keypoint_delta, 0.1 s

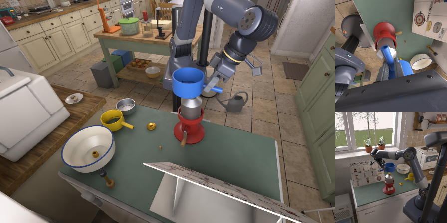R 128 325 460, -41 90 13, -30 0 -95, 17. Base. Camera 645, -3 69 72, 100 5 0

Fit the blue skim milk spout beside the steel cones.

R519508509498499489505499522
